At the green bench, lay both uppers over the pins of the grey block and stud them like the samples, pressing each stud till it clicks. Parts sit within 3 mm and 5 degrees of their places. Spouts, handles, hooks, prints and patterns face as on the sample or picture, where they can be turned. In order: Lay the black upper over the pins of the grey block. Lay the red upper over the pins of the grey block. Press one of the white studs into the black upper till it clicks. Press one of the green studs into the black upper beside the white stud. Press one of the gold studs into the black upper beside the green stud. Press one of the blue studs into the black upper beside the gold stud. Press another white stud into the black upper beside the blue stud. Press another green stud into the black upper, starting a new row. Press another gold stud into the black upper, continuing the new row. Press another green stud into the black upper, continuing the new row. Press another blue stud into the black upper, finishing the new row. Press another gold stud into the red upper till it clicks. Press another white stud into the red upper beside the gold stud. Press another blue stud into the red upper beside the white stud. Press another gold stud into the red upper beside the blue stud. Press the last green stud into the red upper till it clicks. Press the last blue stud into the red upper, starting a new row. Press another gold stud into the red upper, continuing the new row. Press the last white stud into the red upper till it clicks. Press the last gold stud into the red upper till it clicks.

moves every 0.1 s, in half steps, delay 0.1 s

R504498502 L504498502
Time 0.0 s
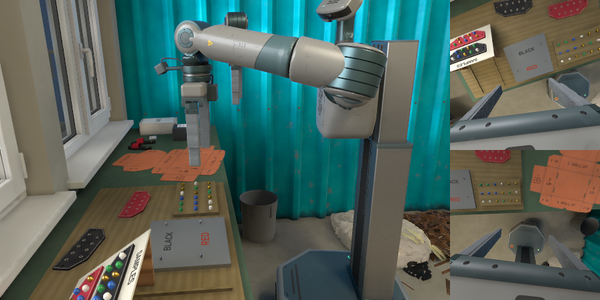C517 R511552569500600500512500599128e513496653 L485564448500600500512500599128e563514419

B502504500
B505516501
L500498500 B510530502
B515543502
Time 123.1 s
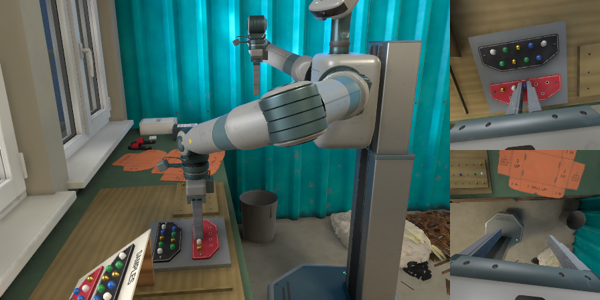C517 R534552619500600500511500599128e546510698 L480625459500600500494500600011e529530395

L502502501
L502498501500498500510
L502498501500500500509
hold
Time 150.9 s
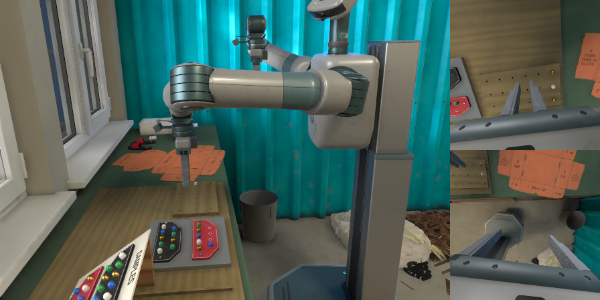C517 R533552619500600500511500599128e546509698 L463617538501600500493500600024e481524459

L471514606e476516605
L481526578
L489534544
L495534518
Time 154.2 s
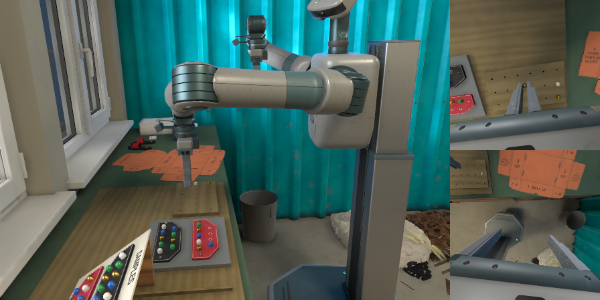C517 R533552619500600500511500599128e546509698 L467616525500600501493499600011e484522448

L544500361
L543498362e578500381
L541498362
L543498362
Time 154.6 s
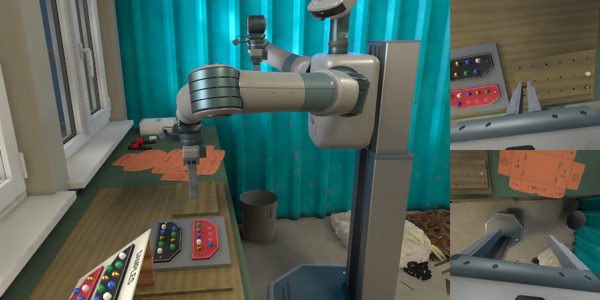C517 R533552619500600500511500599128e546510698 L475616499500600501493499600011e500523421

L543498362
L543500362e609514396
L543500362e617514402
L543500362
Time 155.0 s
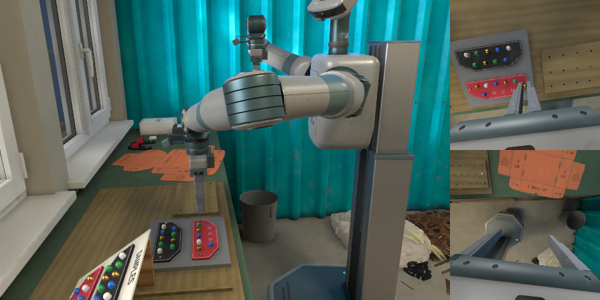C517 R533551619500600500511500599128e546510698 L481616478500600501493499600011e514525406

L541508375
L532514397
L522518430
L512516463
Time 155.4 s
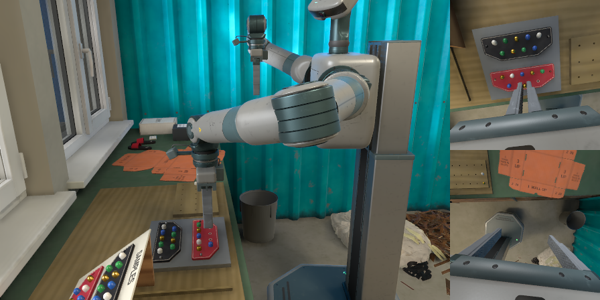C517 R534551619500600500511500599128e546509698 L487618457500600501493499600011e537529391

hold
hold
L502500501
hold
hold
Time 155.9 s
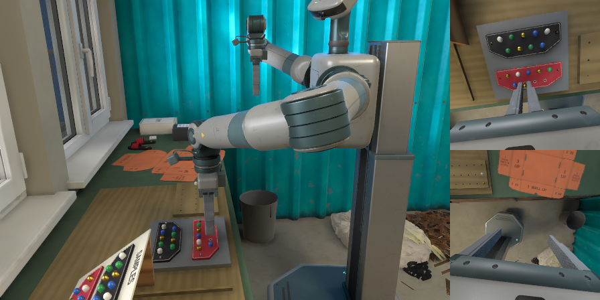C517 R533552619500600500511500599128e546509698 L488620455500600500493500600011e538530390

hold
hold
L501498503
hold
L501498503
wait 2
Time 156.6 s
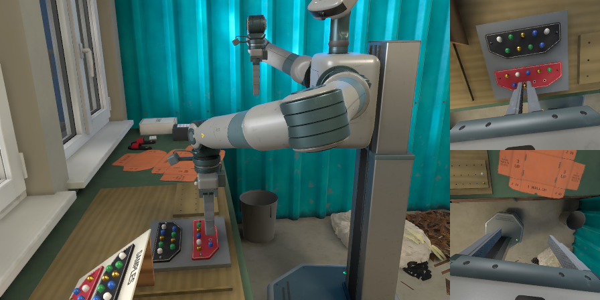C517 R533552619500600500511500599128e546509698 L488620455500600500493500600011e538530390

L502508501
L502516501
L502520501
L502518501
L503518499
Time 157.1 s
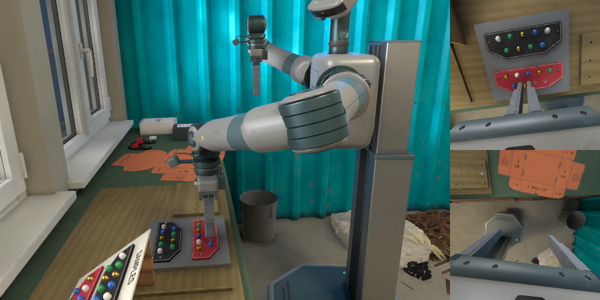C517 R533552619500600500511500599128e546509698 L488622455500600500493500600011e537531391

L503520499
L504530497
L506540496
L506538496
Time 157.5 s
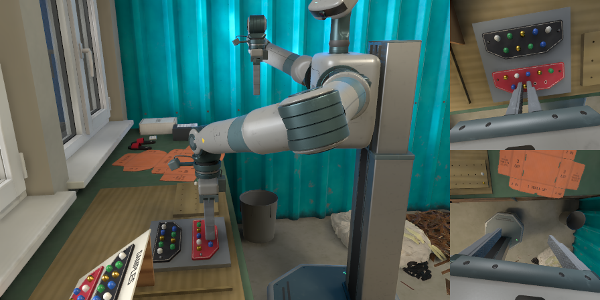C517 R534552619500600500511500599128e546509698 L488624455499600500493500600012e537531391

hold
hold
hold
hold
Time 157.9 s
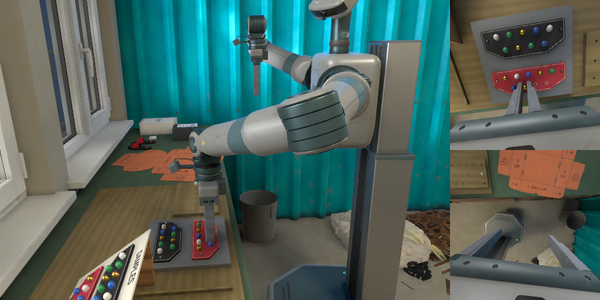C517 R534552619500600500511500599128e546509698 L488625455500600500493500600011e537532391

L504516497
L502506501
L502498501e497490501
L502492501e496490503
hold
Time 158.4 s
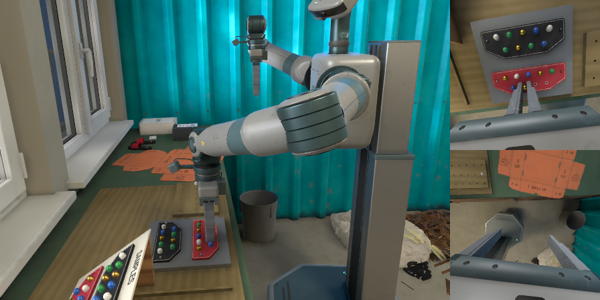C517 R533552619500600500511500599128e546510698 L488625455500600500493500600011e537532391

L503492499
hold
hold
hold
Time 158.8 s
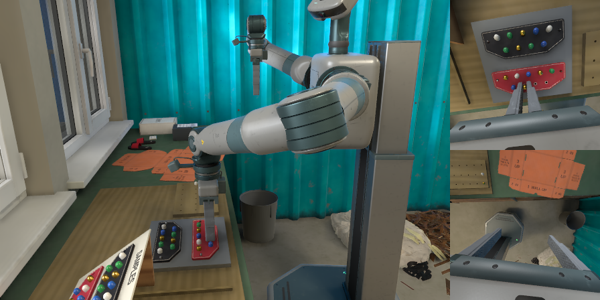C517 R533551619500600500511500599128e546509698 L488624455500600500493500600011e537531391

hold
L503500499
L504500497
hold
L501498498500500500510
L501498498500500500509
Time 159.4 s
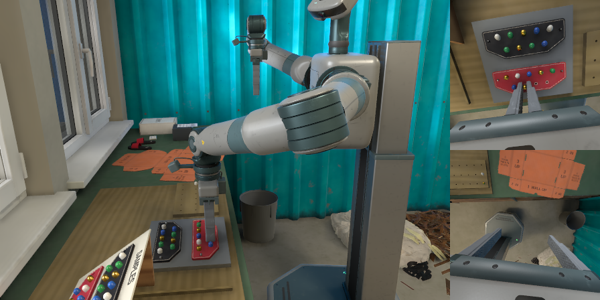C517 R533551619500600500511500599128e546509698 L488625455500600500493500600011e537531391

hold
hold
L502496501
L502486501
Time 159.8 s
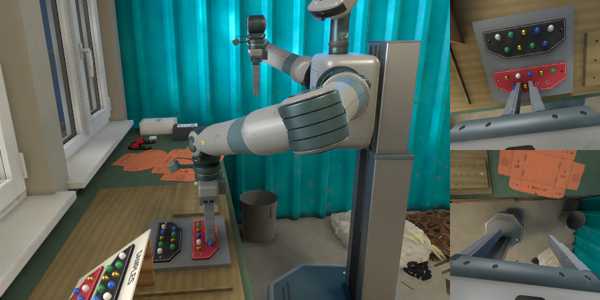C517 R533552619500600500511500599128e546509698 L488624454500600500493500600020e538531391

L502476501
L502474501
L502480501
hold
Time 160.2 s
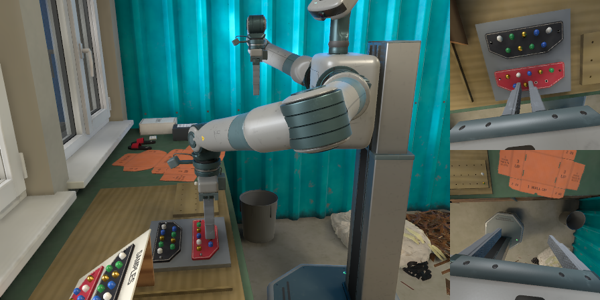C517 R533552619500600500511500599128e546509698 L488621455500600500493500600020e538530390

hold
hold
L501500503500500500480
L500504504
L500508504
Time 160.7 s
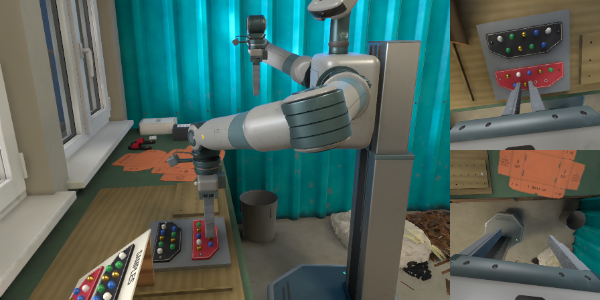C517 R533552619500600500511500599128e546509698 L488621455500600500493500600001e538530390

L502516501
L505530498
L507542495
L507542495
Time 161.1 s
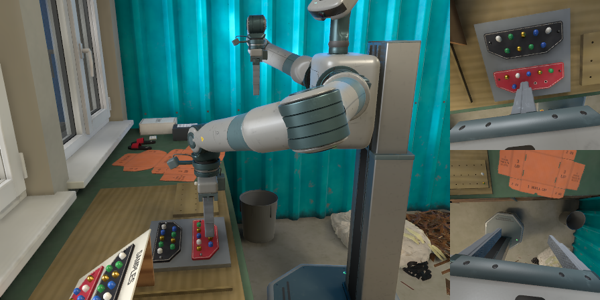C517 R533551619500600500511500599128e546509698 L487622455500600500493500600000e538531391

L507542495
hold
hold
hold
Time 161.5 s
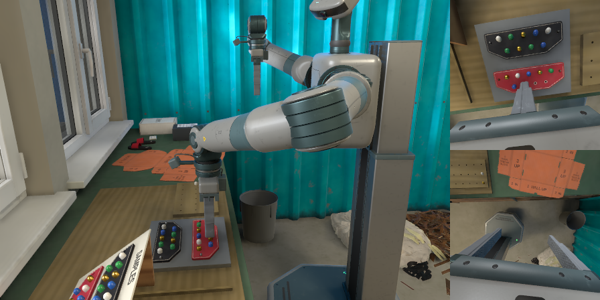C517 R534552619500600500510500599128e546510698 L487622455499600500493500600000e538531390

hold
L505520498501500498500
L504498500
L503482504
L500468513500500500524
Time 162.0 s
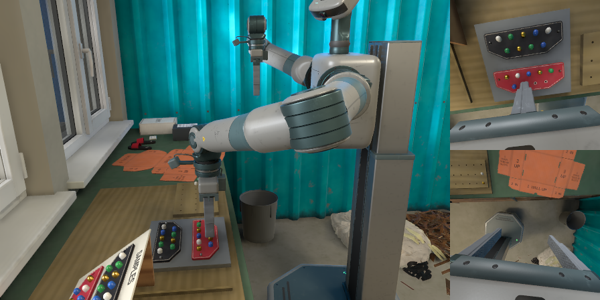C517 R533552619500600500511500599128e546510698 L487622455499600500493500600000e538531390

L494464546e461476520
L490470582e426470541
L482484614500500500500e391468566
L481494631e378474582
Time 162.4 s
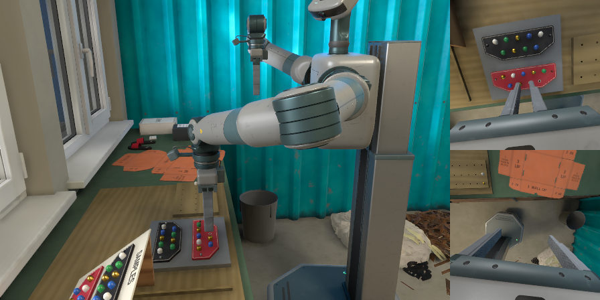C517 R534551619500600500511500599128e546509698 L486618461499600500493500600024e533528393

L479498639e373478595
L480500642e376484608
L480496642
L480498642
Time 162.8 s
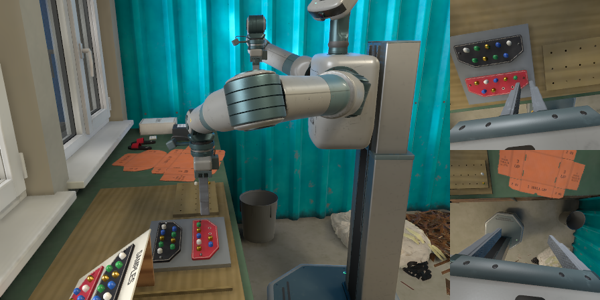C517 R533551619500600500511500599128e546509698 L483617484500600499493501600024e512524408

L478498641
L477498643e409498627
L478498641e419498629
L480500642e427500636
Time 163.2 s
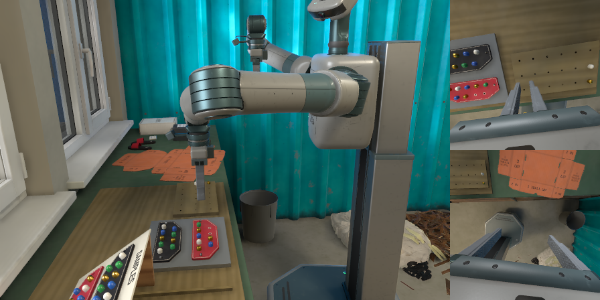C517 R533551619500600500511500599128e546509698 L479617508500600499493501600024e494523429

L480500642e438500632
L478498641
L478500641
L479504635
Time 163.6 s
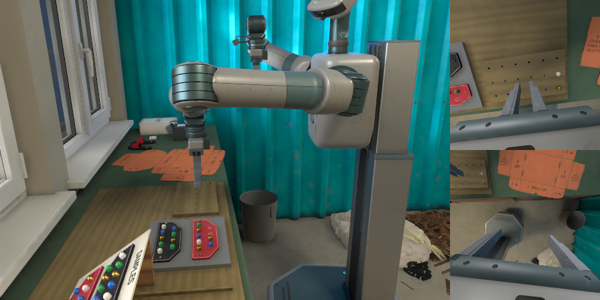C517 R533552619500600500511500599128e546509698 L474617535500600499493501600024e481523458

L482514614
L487526583
L494534546e490526551
L497536519e494524529
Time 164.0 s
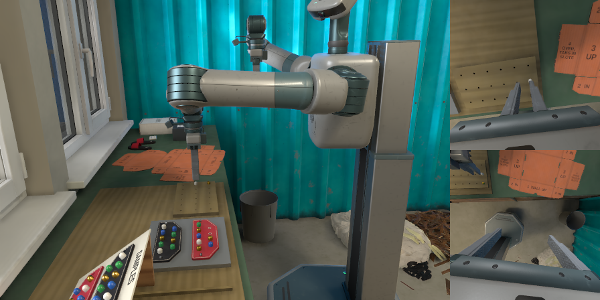C517 R533552619500600500511500599128e546509698 L471620553500600499493501600024e477527474

L500530504
L501524498
L501514498
hold
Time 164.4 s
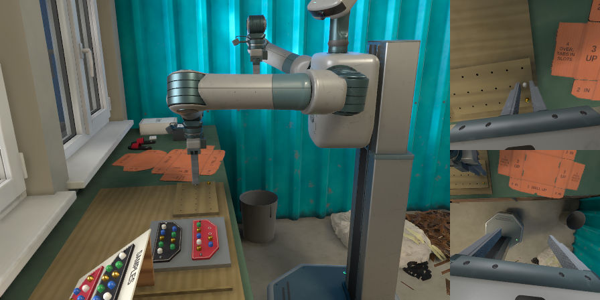C517 R533552619500600500511500599128e546509698 L471625555500600500493500600024e477529475

L501502498
hold
hold
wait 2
L502498496
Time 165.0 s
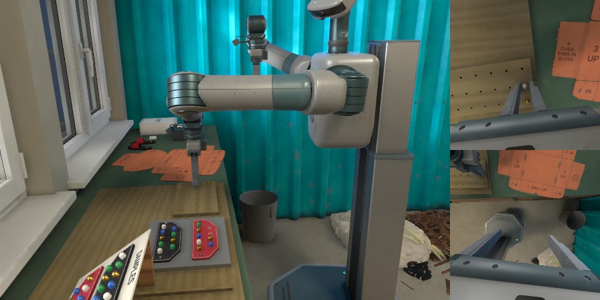C517 R533552619500600500511500599128e546509698 L471626555500600500493500600024e477530475

L503498495
hold
hold
hold
hold
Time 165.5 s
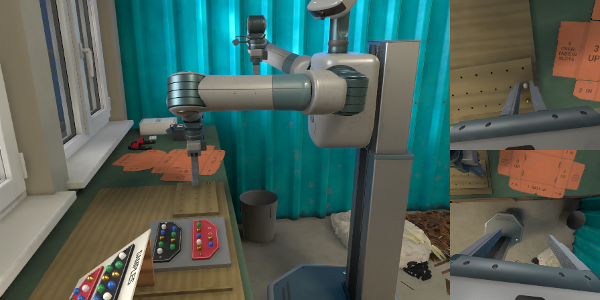C517 R533552619500600500511500599128e546509698 L471626555500600500493500600024e477530474

L501498498500500500476
hold
hold
hold
L502486496
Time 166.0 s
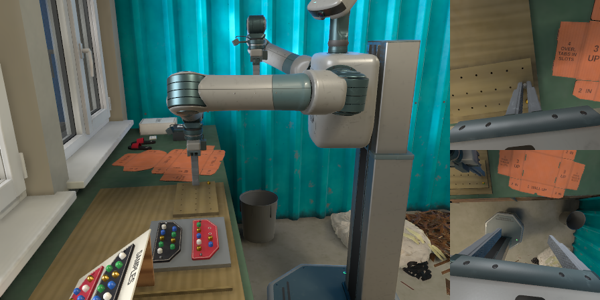C517 R533552619500600500511500599128e546509698 L471626555500600500493500600011e477530474

L504462493
L507444472
L512442441
L518458411e520468412
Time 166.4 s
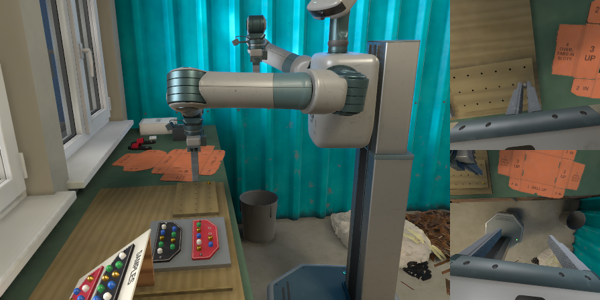C517 R533552619500600500511500599128e546509698 L471620552499600500493500600011e477527473

L521476387e527480393
L523490375e536484381
L524496369
L525498367
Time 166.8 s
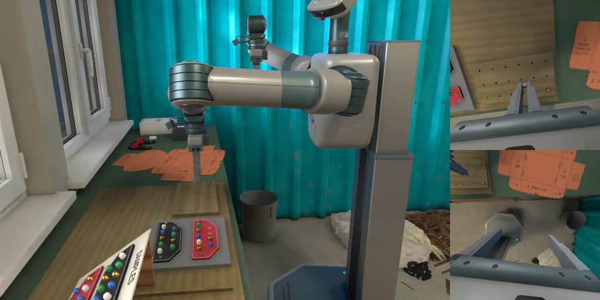C517 R533552619500600500510500599128e546509698 L474616534499600501493499600011e482523456

L527498368
L527500368
L527500368e571502381
L524500369e578500385
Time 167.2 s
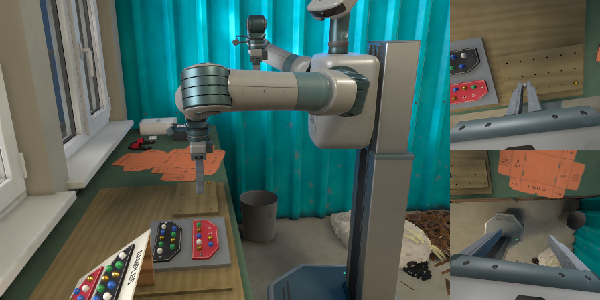C517 R533552619500600500511500599128e546509698 L479616509500600501493499600011e494523429

L524498369
L526500370
L526498370
L526500370
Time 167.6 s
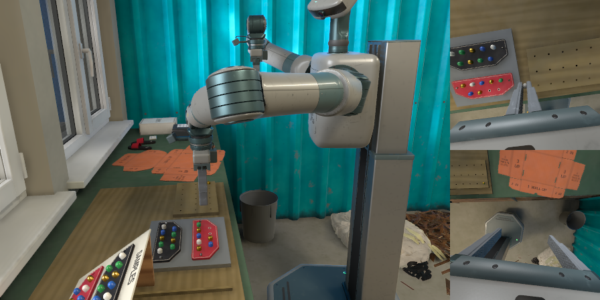C517 R533552619500600500511500599128e546509698 L483616487500600501493499600011e510524410

L526500370
L523506384e599516429
L518514406
L514518437
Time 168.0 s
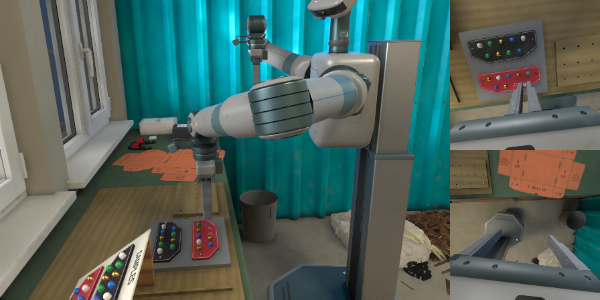C517 R534552619500600500511500599128e546509698 L486617467500600501493499600011e528527396

L507514468
L504508488
hold
L502500501
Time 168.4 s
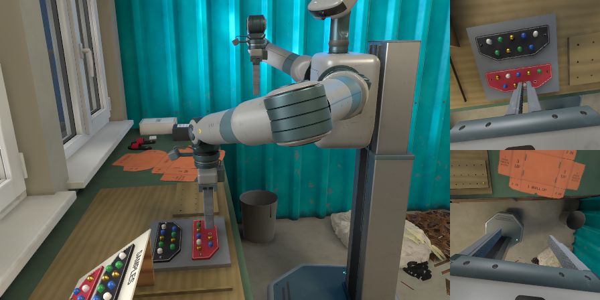C517 R533552619500600500511500599128e546509698 L487619462500600500493500600011e532528394

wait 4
L501498503
hold
hold
hold
